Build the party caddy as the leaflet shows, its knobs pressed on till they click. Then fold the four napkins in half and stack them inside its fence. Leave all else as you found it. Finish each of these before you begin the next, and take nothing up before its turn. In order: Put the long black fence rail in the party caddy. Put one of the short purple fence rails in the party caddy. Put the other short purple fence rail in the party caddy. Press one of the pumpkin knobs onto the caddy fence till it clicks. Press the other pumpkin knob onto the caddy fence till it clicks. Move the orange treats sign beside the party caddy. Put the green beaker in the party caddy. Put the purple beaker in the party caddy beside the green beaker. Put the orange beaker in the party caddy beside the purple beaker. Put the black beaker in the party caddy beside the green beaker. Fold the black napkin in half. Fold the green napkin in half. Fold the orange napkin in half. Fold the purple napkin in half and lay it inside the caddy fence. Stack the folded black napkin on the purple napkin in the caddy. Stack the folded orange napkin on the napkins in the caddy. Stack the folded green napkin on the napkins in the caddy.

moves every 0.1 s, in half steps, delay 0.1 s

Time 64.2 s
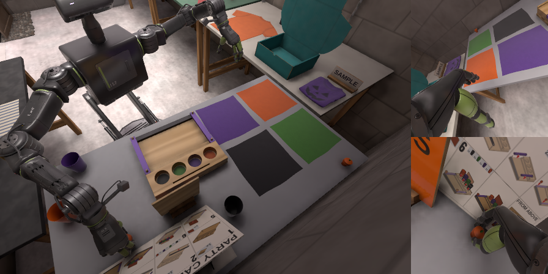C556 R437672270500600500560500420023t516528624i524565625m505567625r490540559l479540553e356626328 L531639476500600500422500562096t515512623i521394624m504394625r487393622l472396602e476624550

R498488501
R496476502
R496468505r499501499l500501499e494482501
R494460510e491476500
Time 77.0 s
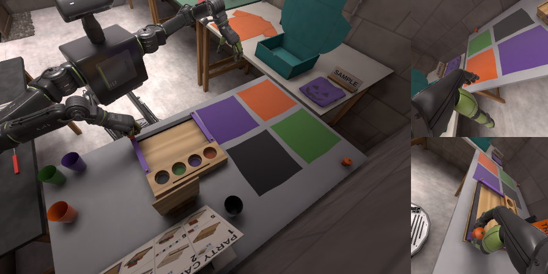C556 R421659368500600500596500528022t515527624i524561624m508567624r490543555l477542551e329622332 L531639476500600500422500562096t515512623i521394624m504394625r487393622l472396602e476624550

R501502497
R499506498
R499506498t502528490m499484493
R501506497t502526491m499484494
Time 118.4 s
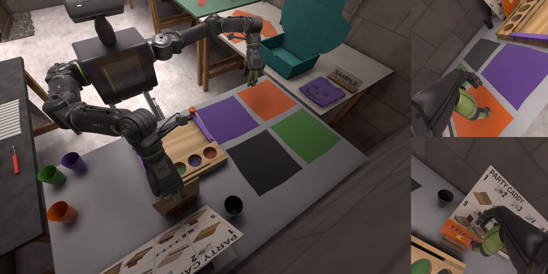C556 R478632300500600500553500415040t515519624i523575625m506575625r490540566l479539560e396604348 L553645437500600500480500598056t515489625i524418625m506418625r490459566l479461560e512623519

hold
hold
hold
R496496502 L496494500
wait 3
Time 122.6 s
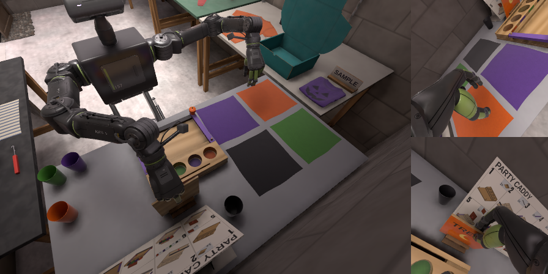C556 R478640300500600500553500415000t515538624i523553626m506554625r491541558l479540553e394607346 L553645437500600500480500598056t515489625i524418625m506418625r490459566l479461560e512622519

R498484501
R496478502
R496476502t504523490r500502499l500501499
R498472501
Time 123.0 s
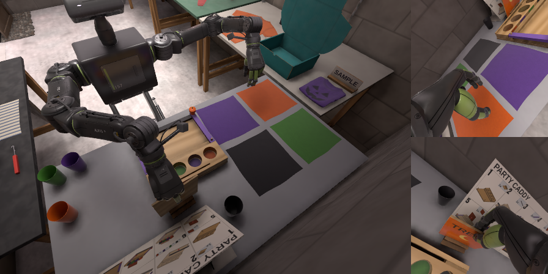C556 R478638299500600500553500415000t514538624i524552626m507554625r490541556l478541552e394606347 L553645437500600500480500598056t515489625i524418625m506418625r490459566l479461560e512622519

R498470501
R498470501
R496470502
R496470502
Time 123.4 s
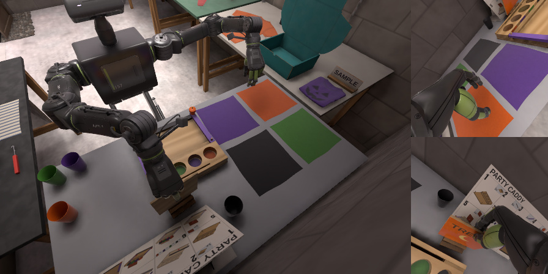C556 R478632300500600500553500415000t515538624i524552626m507554625r490543556l478542551e396604349 L553645437500600500480500598056t515489625i524418625m506418625r490459566l479461560e512622519

R497472504
R499476507
R503480514
R505484522
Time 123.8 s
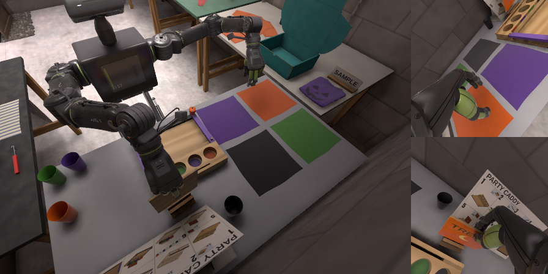C556 R478627300500600500553500415000t515538624i524552626m507554625r490543556l478542551e398601351 L553645437500600500480500598056t515489625i524418625m506418625r490459566l479461560e512622519

R509490531500502500500
R510494537
R512496541
R512496541500502500500
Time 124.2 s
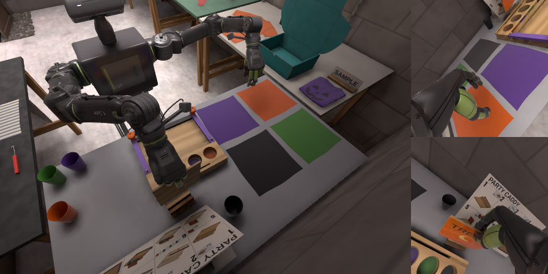C556 R481625306500600500553500415000t515538624i524552626m507554625r490543556l478542551e398600352 L553645437500600500480500598056t515489625i524418625m506418625r490459566l479461560e512622519

R513496543
R511498544
R511498544e505490509
R512498541500502500500
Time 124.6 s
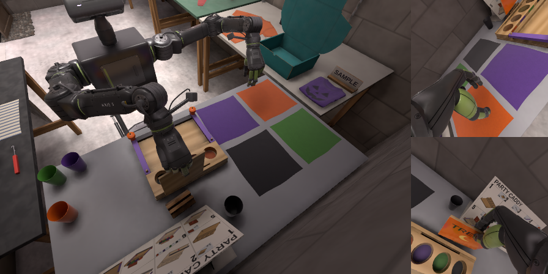C556 R484625315499600500552500415000t515538624i524552626m507554625r490543556l478542551e399599352 L553645437500600500480500598056t515489625i524418625m506418625r490459566l479461560e512622519

R511498539
R509498536
R508500528501502497500t504522491
R505502518
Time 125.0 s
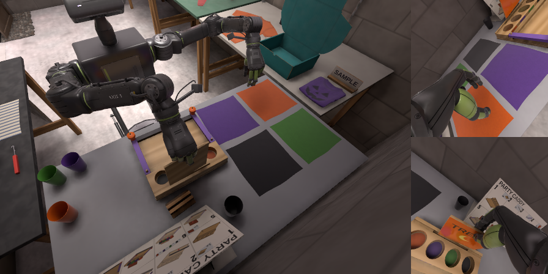C556 R487625324499600500551500414000t515538624i524552626m507554625r490543556l478542551e400598354 L553645437500600500480500598056t515489625i524418625m506418625r490459566l479461560e512623519

R501502511500500500500
R498500505
hold
hold
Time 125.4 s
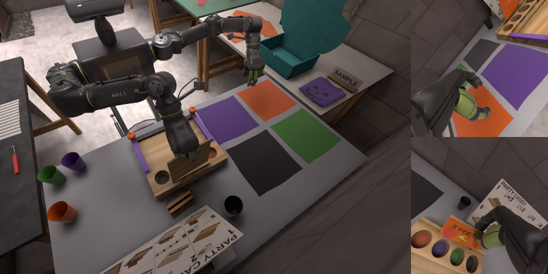C556 R488626326500600500551500414000t515538624i524552626m507554625r490543556l478542551e401598354 L553645437500600500480500598056t515489625i524418625m506418625r490459566l479461560e512623519

R496500500
R496502500499502498500
R497502499499504498500
R498504501501506497500
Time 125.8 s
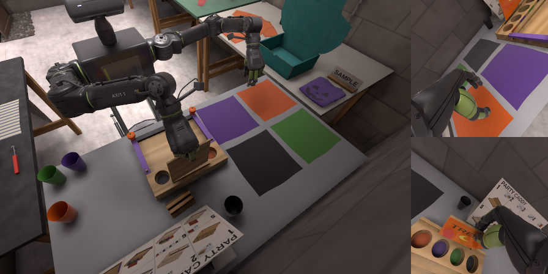C556 R488626326500600500550500413000t515538624i524552626m507554625r490543556l478542551e400598354 L553645437500600500480500598056t515489625i524418625m506418625r490459566l479461560e512623519

R496506502500508496500
R496506500498506496500t505522491i496485493
R497504499499504498500
R498502501499504498500
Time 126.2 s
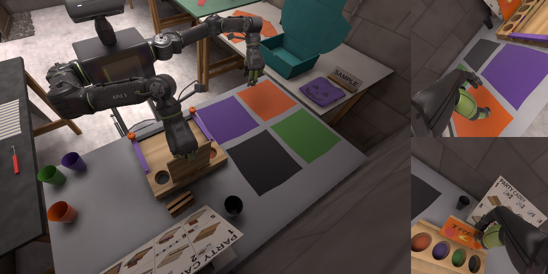C556 R488628326502600499546498411000t515538624i523552626m507554625r490543556l478542551e400599353 L553645437500600500480500598056t515489625i524418625m506418625r490459566l479461560e512623519

hold
R496496502500500500500
R496496500
hold
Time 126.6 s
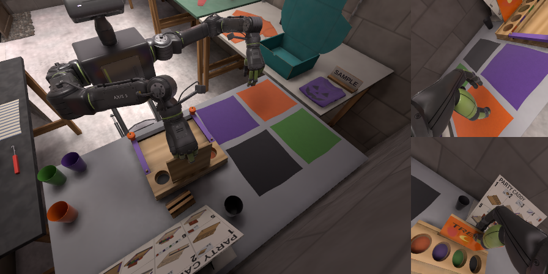C556 R488629326503600499544498410000t515538624i521553626m506554625r490543556l478542551e400599353 L553645437500600500480500598056t515489625i524418625m506418625r490459566l479461560e512623519

hold
hold
hold
R497498504499498498500
R496498505499496498500
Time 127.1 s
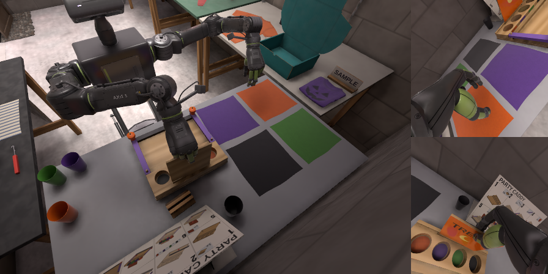C556 R488629326503600499544498410000t515538624i521553626m506554625r490543556l478542551e400599353 L553645437500600500480500598056t515489625i524418625m506418625r490459566l479461560e512623519

R495496503499496498500
R496496502501496497500
Rt504522492
R496498502500496500500
